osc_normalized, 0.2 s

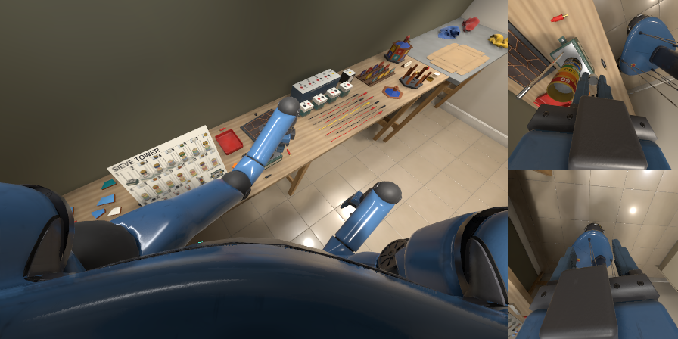R 316 -416 99, 0 0 -100, -65 -76 0, 69. L 564 -93 210, 0 0 -100, -100 5 0, 19. Base. Camera 96 3 840, 48 2 -87, 5 -100 0

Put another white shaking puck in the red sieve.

[0.000, 0.000, 0.000, 0.000, 0.000, 0.000, -0.46, 0.050, 0.044, 0.049, 0.000, 0.000, 0.000, 1.00, 0.000, 0.000, 0.000]
